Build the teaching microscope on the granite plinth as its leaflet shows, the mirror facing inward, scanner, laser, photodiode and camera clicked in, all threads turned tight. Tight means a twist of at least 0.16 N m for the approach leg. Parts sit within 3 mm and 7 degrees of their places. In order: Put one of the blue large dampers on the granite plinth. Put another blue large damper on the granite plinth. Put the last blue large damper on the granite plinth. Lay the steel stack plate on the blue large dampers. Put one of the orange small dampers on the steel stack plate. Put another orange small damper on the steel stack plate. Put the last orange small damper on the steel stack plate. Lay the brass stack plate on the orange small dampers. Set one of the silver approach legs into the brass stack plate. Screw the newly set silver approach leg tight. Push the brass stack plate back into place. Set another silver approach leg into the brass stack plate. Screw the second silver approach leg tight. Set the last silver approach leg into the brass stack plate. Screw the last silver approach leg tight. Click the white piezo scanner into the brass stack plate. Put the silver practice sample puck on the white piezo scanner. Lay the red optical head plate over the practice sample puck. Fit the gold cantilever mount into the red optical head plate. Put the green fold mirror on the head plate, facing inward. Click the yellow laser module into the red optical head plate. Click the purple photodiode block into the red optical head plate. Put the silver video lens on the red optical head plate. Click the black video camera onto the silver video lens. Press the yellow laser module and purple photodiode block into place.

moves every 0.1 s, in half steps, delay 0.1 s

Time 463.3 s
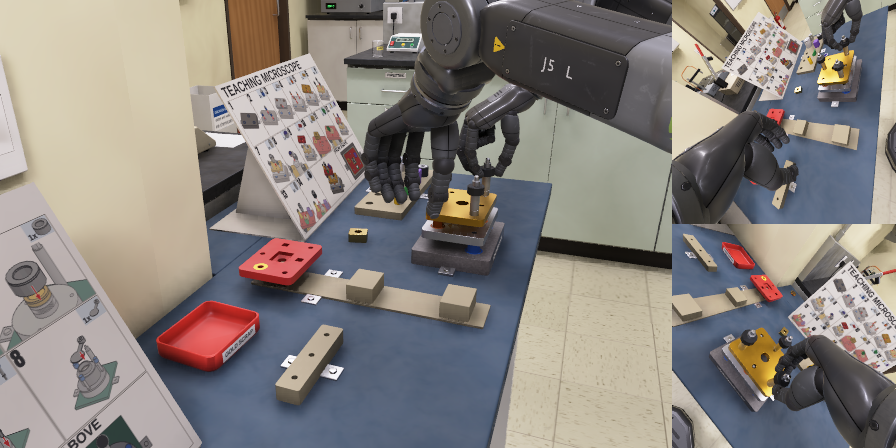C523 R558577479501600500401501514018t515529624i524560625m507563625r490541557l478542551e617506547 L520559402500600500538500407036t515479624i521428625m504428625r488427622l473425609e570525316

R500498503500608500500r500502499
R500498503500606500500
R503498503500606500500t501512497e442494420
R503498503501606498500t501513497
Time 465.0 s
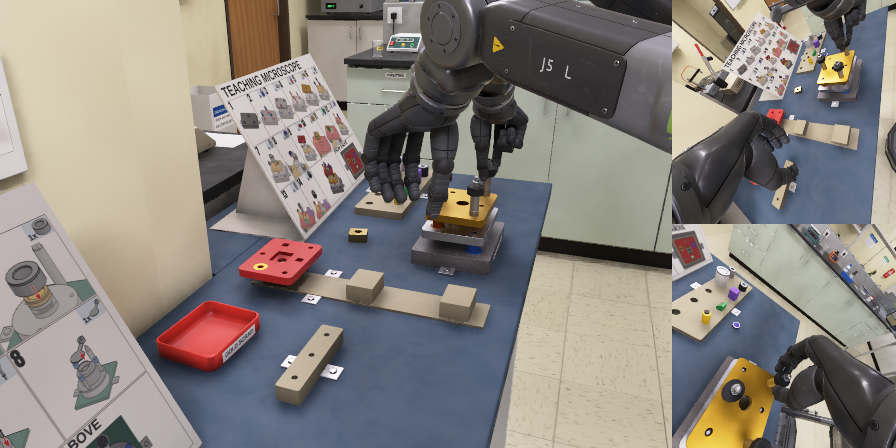C523 R558577479501600500546499589020t514528624i524561625m506565626r490543556l478542551e593497508 L520559402500600500538500407036t515479624i521428625m504428625r488427622l473425609e570524316

R503498500499452502500t500498500i500502500m500502500
R503498500500416500500t500496500i500506500m500505500r500499502l500499502
R503498500500398500500t501498500i500506500m500504499r500497503e529476528
R506498500500394500500m500502499r500498506l500498505
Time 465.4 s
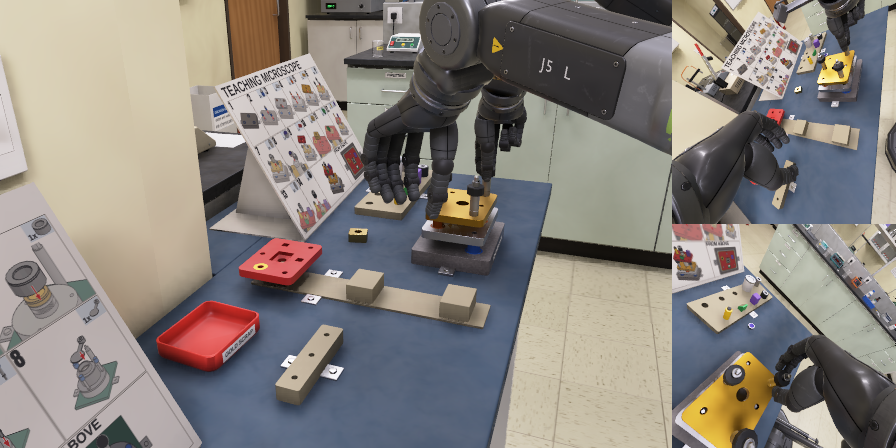C523 R558577479500600500514500599026t514526624i524564625m506568626r490543556l478541552e595495511 L520559402500600500538500407036t515479624i521428625m504428625r488427622l473425609e570524316

R506496500499394502500r500499504l500499503
R504498501499396502500r500500503e544494565
R504498501500396500500r500500502l501500502
R504498501500396500500r500500502e557512581
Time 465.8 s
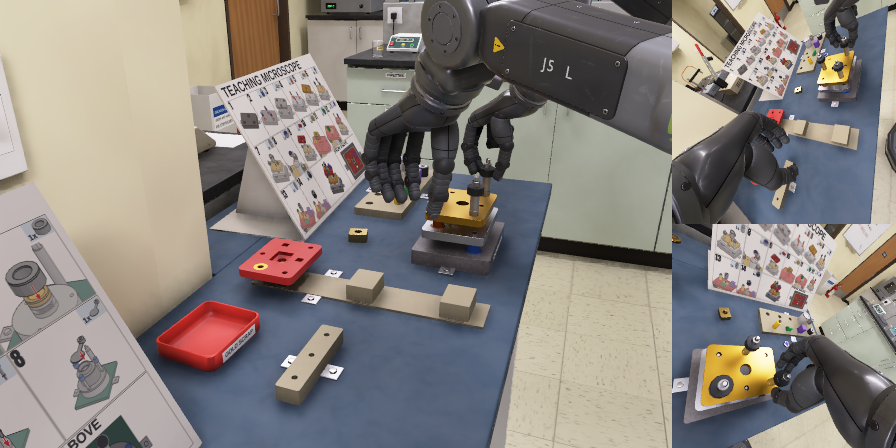C523 R558577479500600500440500580030t515524624i524569625m506570625r490541562l478540556e604492522 L520559402500600500538500407036t515479624i521428625m504428625r488427622l473425609e570524316

R504500501499396502500r500500502
R503498503499396502500r500500502l500500502e567532588
R503498503500400500500r500500502
R503498503500406500500r500500502e556524554
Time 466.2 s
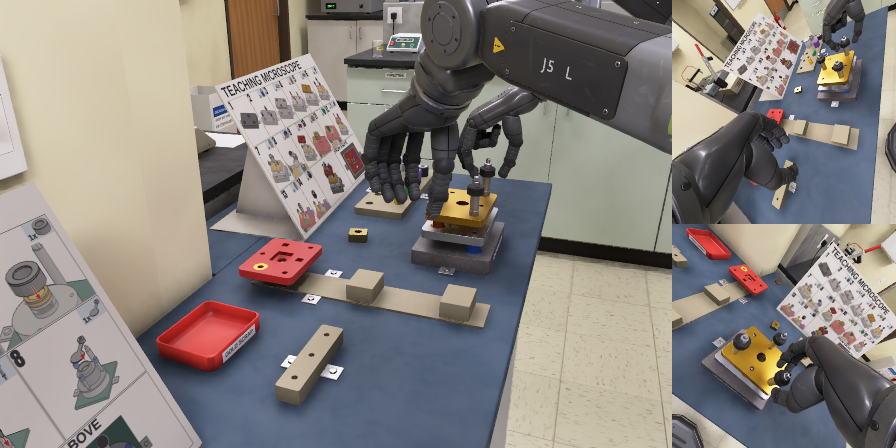C523 R559577479500600500401500515030t515524624i524569625m506570625r490541564l479539558e617497540 L520559402500600500538500407036t515479624i521428625m504428625r488427622l473425609e570525316

R502500504497416500500l500500501e545514534
R500498503497426500500
R499498504497434500500e515536529
R499500504497434500500e501574538
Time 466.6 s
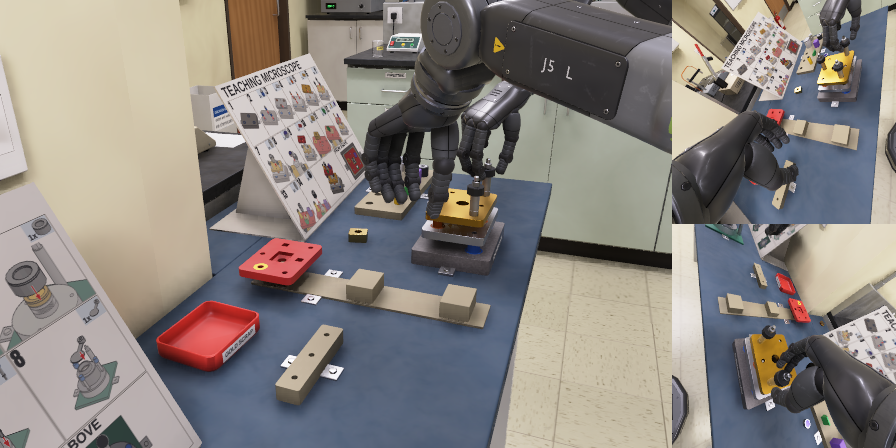C523 R559577479500600501411500454030t515524624i524569625m506570625r490541566l478539559e626500549 L520559402500600500538500407036t515479624i521428625m504428625r488427622l473425609e570525316

R500498503500432500500e491598540
R502500504500432500500e481606528
R502500504500422500500e471606515
R502500504500406500500
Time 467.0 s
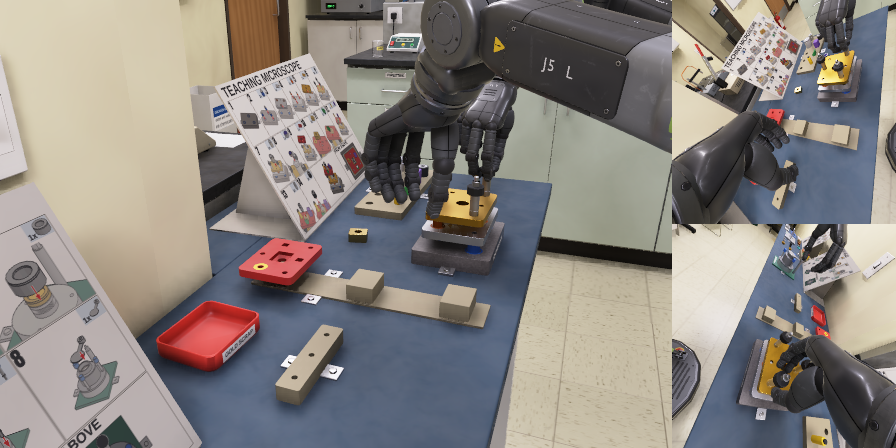C523 R559576479500600500443500418030t515524624i524569625m506570625r490541566l478539559e624518556 L520559402500600500538500407036t515479624i521428625m504428625r488427622l473425609e570525316

R502498501500398500500
R503500500500394500500
R500498500499420502500
R500498500499462502500
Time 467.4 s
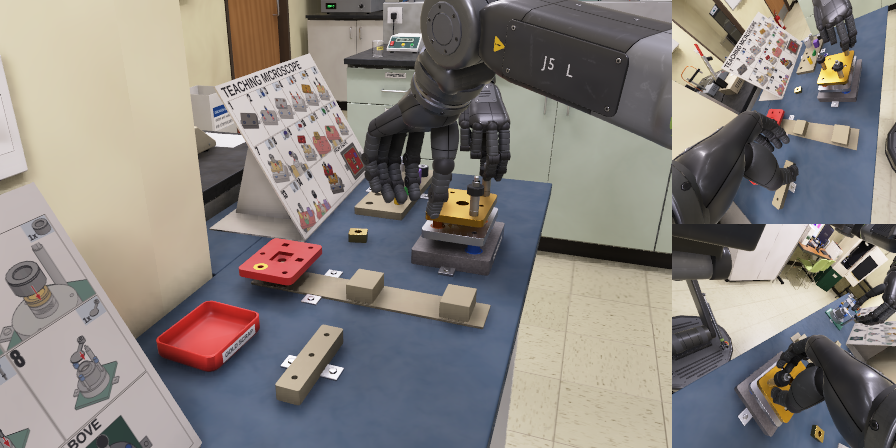C523 R559577480500600500511500401030t515524624i524569625m506570625r490541566l478539559e613532551 L520559402500600500538500407036t515479624i521428625m504428625r488427622l473425609e570524316

hold
hold
Ri500499500
R504500501501502498500t500505500i500495500m500495500
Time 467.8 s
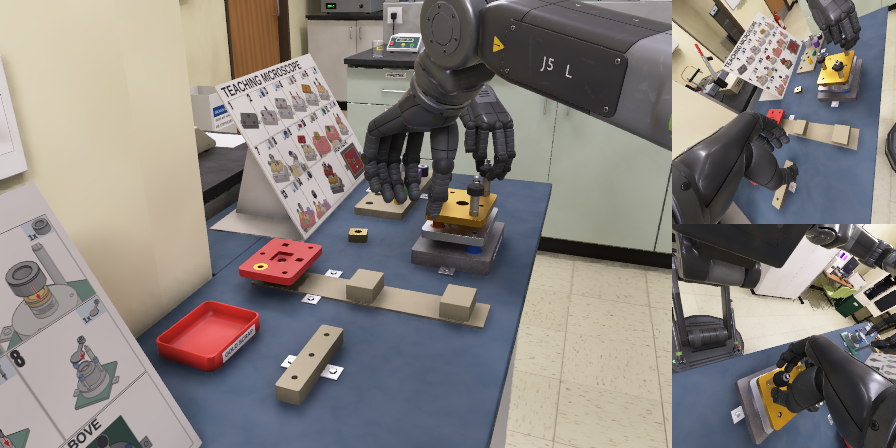C523 R559577479500600499528499404030t515524624i524569625m506570625r490541566l478539559e609534549 L520559402500600500538500407036t515479624i521428625m504428625r488427622l473425609e570524316

R504500501501504498500
Ri500494500m500495500
Rt500501500i500494500m500495500
Rt500499500i500494500m501500500
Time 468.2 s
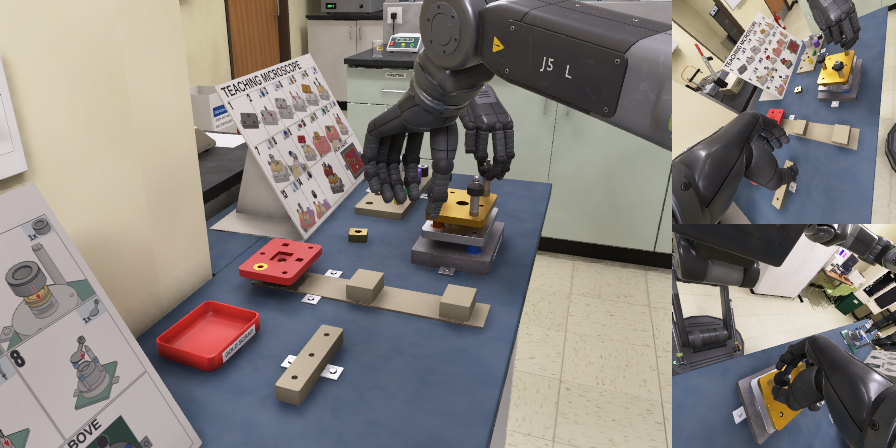C523 R559577480501600500526500403022t515528624i524564626m506566625r490541566l478539559e609533549 L520559402500600500538500407036t515479624i521428625m504428625r488427622l473425609e570524316

Ri500494500
Rt501504499i499498499m500498499
R503498503499508502500t501510497i499497498m499495498r500500498l501500499
R502500501502544501500t501510498r500500497l501500497
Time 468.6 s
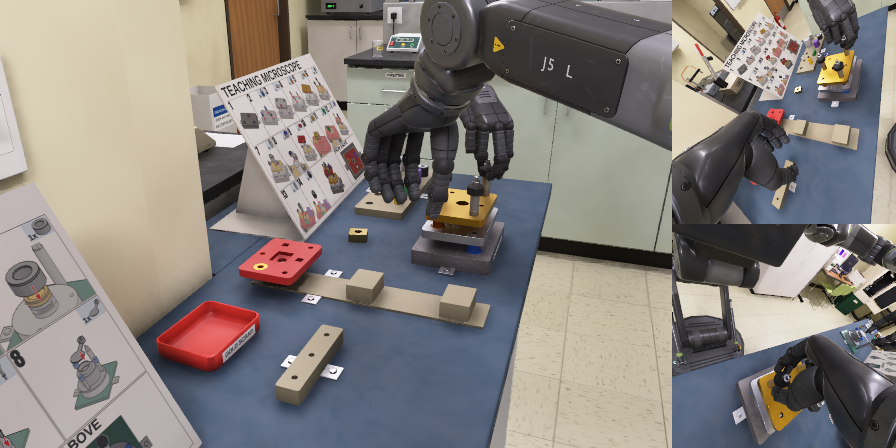C523 R559577479501600500526500403021t514527624i525560626m507565625r490541566l478539559e609533549 L520559402500600500538500407036t515479624i521428625m504428625r488427622l473425609e570524316

R502498501502582501500t501510498i499496499m500495499e552478535
R502498501499600502500i499495499m500495499r500500497
R500498500499602502500t502511497i498494498m500494498r500500497l501500498e557450526
R500498500499592502500t502511497i498493498m500492497l501500498e543434508 Le500496500
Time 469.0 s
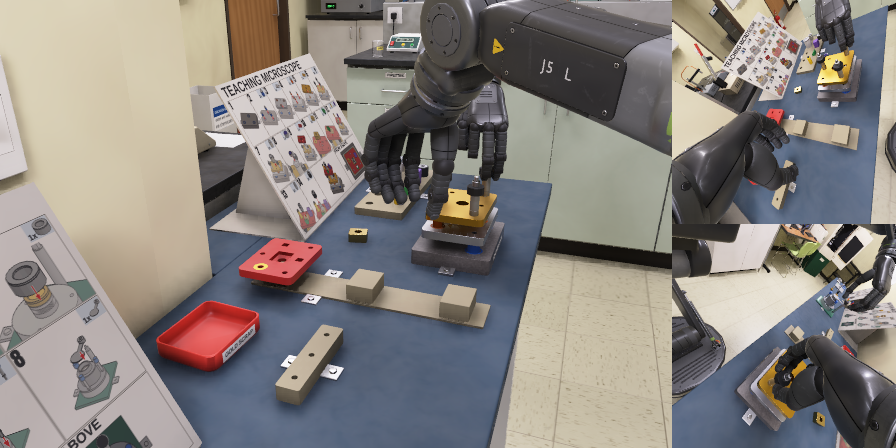C523 R559577479500600500477501403019t514530624i524561626m506565626r490540563l479539557e619530555 L520559402500600500538500407036t515479624i521428625m504428625r488427622l473425609e570525316

R500498500499582502500t502513496i498492497r500500497l500500498
R499498502500576500500l500500498
R499498502500576500500r500501497l500500498e500448484
R499498502500576500500t501512497i499493498l500501498
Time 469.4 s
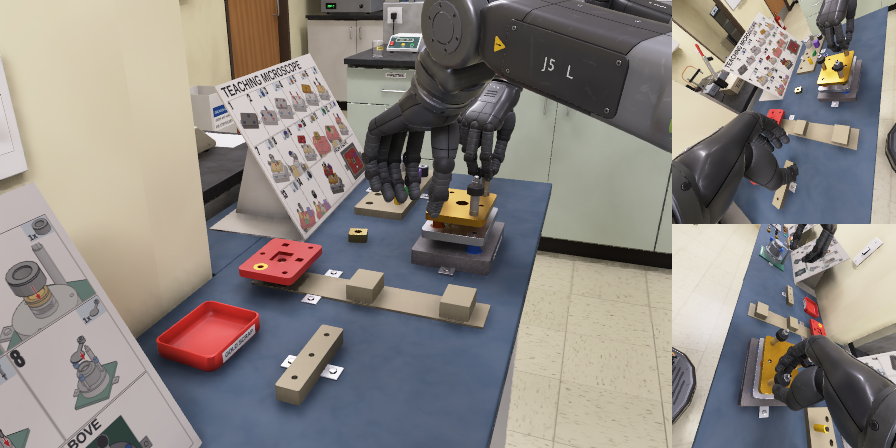C523 R559577479500600500424500435018t515530624i524561625m506564625r490540560l479540554e625518556 L520559402500600500538500407036t515479624i521428625m504428625r488427622l473425609e570525316

R500498503500580500500t501510498i499495499m500494498r500501498l500501498
R500498503500586500500t501511497i499494498r499501498e459464462
R499498502500594500500t501512497i499493498m499493498l500501499
R499498502500602500500t501511497r499501499
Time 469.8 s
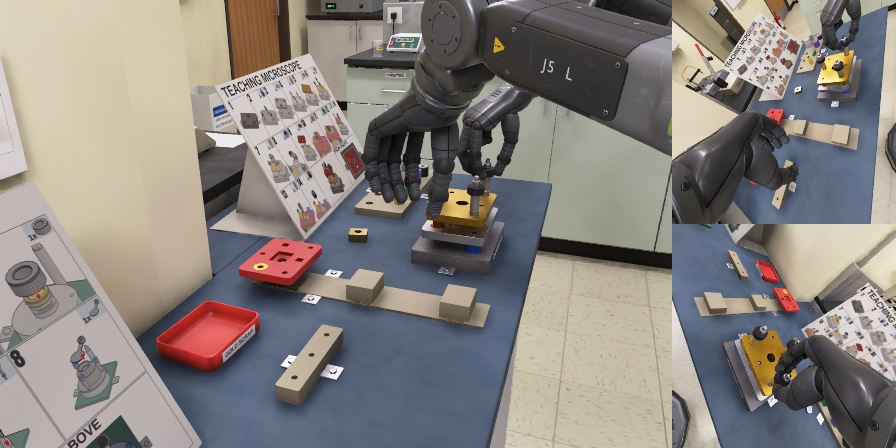C523 R559577479500600500401500487018t515529624i524561626m507564625r490541557l479541552e620509550 L520559402500600500538500407036t515479624i521428625m504428625r488427622l473425609e570525316

R500498503500606500500t501513497m499493497r500502499l500501499e425468419
R499498504502606501500t501513496
R502498504502606501500m500493497e435480414
R502498504500606500500
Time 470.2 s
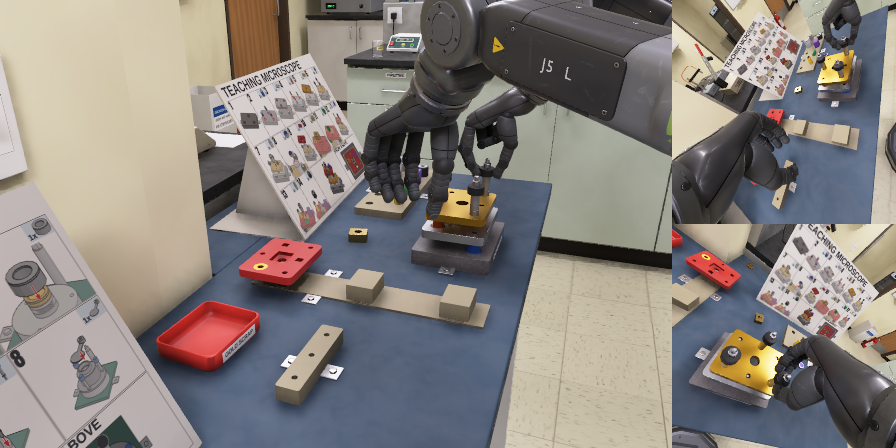C523 R558577479500600500419500559018t514529624i524560625m506564625r490543556l478542551e606503535 L520559402500600500538500407036t515479624i521428625m504428625r488427622l473425609e570525316

R502498504500606500500
R503498503501604498500t502512497m500494498e460500436
R503498503501604498500t502514496m500493497e475476428
R504498501500604500500e484472433
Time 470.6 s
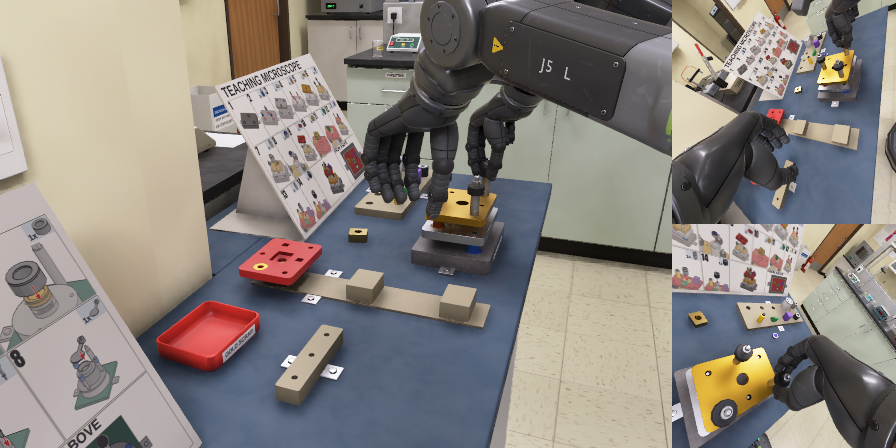C523 R558577480500600500484500599018t514529624i524560625m506564625r490543556l478542551e595503520 L520559402500600500538500407036t515479624i521428625m504428625r488427622l473425609e570525316

R503496500500596500500e492472442
R503496500500558500500
hold
Rt502511498i498494498m500493498
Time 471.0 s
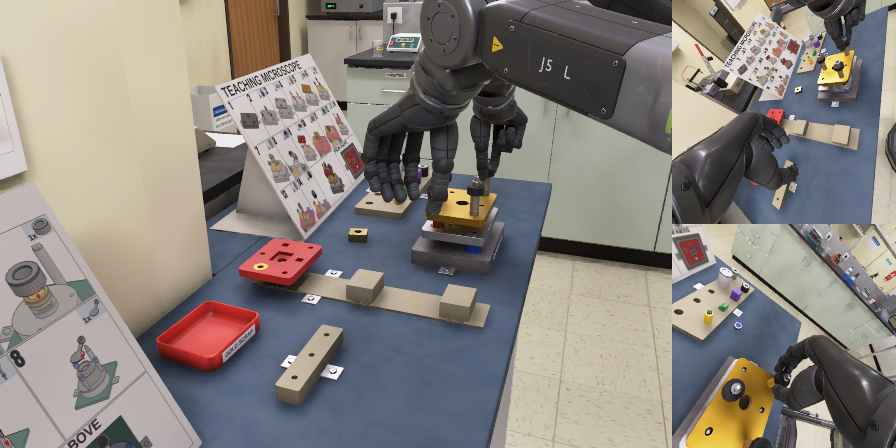C523 R558577480500600501546499589018t514530624i524560625m506564625r490543556l478542551e593497509 L520559402500600500538500407036t515479624i521428625m504428625r488427622l473425609e570524316

Rt502509498i498495498m500494498
Rt501506499i499497499m500496499
Rt500502499i500499499m500499499
R503498500500496500500t500500499i501500500m500501500
Rt500499500i500501500
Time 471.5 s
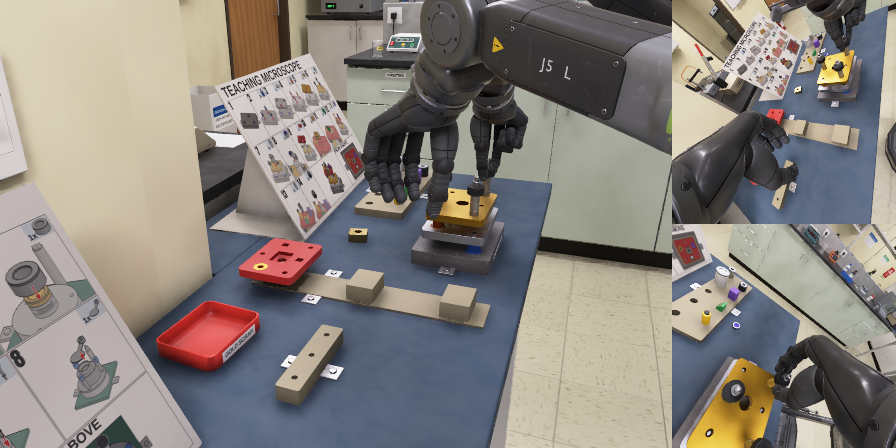C523 R558577480500600500546499589019t514529624i524561625m506565626r490543556l478542551e593498509 L520559402500600500538500407036t515479624i521428625m504428625r488427622l473425609e570525316

R503498500499488502500t500498500i500502500m500502500
R503498500499452502500t500497500i500502500m500502500e513484503
R503498500500416500500t500496500i500506500m500504500r500499502l500499501
R504496498500398500500t501498500i499507499m500504499r500498504l500499504
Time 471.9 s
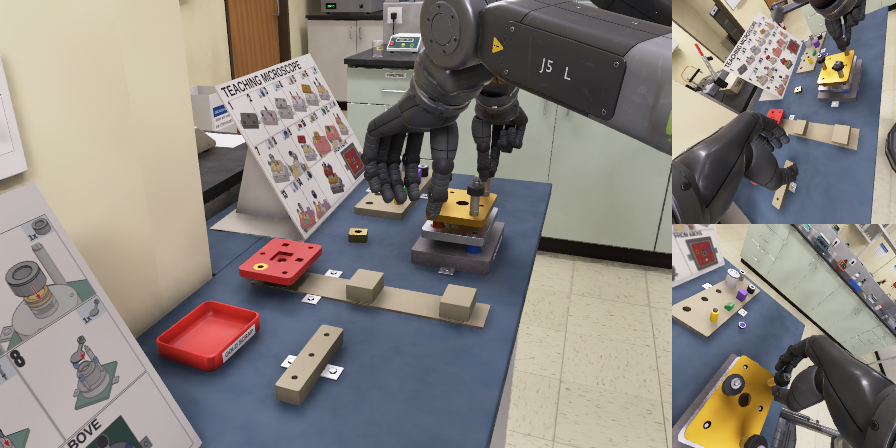C523 R558577479500600500531500595024t514527624i525564626m506567626r490543556l478542551e594496509 L520559402500600500538500407036t515479624i521428625m504428625r488427622l473425609e570525316

R504496498500396500500i499505500m500501500r500496505l501498506e533480542
R504498501500396500500r500498506l500500504
R504500501500396500500m500499500r500500504l500500502e544490562
R504498501499394502500r500500504l500500502
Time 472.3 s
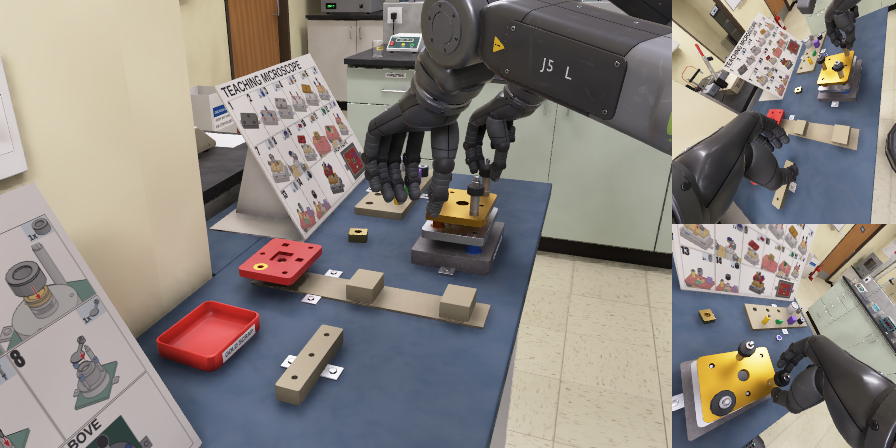C523 R558577479500600500457500590030t515525624i524570625m506570626r490540561l478540556e601492518 L520559402500600500538500407036t515479624i521428625m504428625r488427622l473425609e570525316

R504498501499394502500r500500502
R504498501500396500500r500500502e563524589
R506500502500398500500r500500502l500500501
R504498501499400502500e564532572
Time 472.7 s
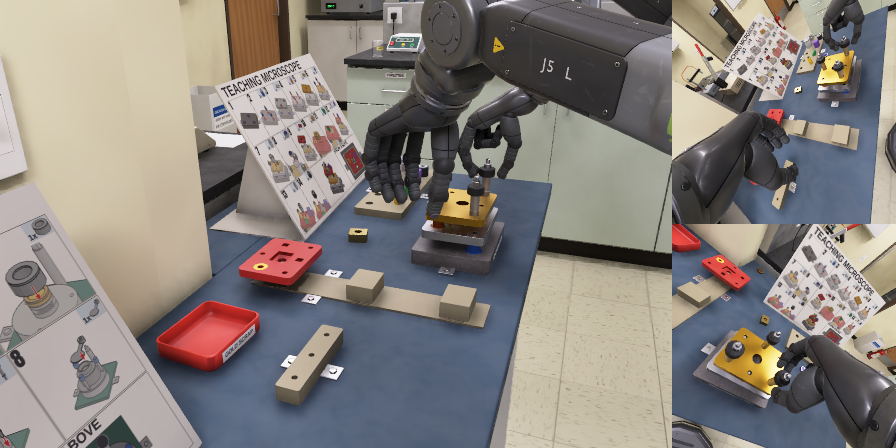C523 R559577479500600501406500534030t515525624i524570626m506569625r490540565l478540558e613495536 L520559402500600500538500407036t515479624i521428625m504428625r488427622l473425609e570525316

R503500503497404500500l501500501e560520555
R502498504498416499500
R502498504498428499500
R499498504499432502500l500499501
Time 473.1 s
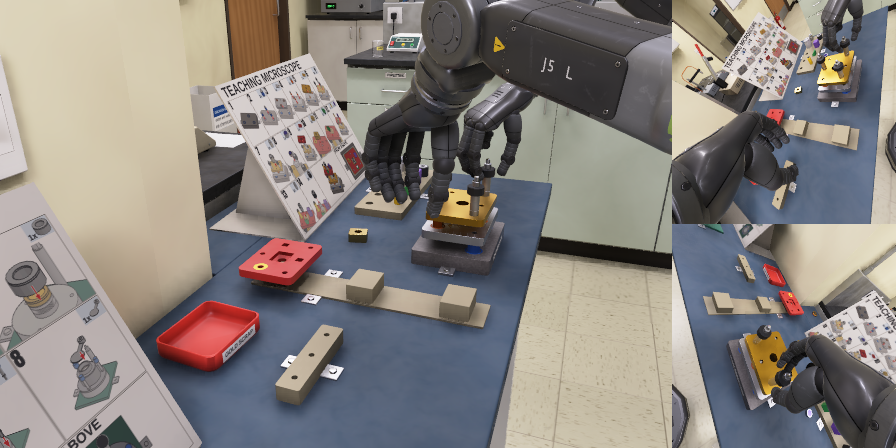C523 R559577479500600501406501466030t515525624i524570626m506569625r490540566l479540559e624500547 L520559402500600500538500407036t515479624i521428625m504428625r488427622l473425609e570525316

R499498504499434502500e504570538
R500498503499434502500e491596537
R502500504498432499500e485604532
R502500504500422500500e470606513
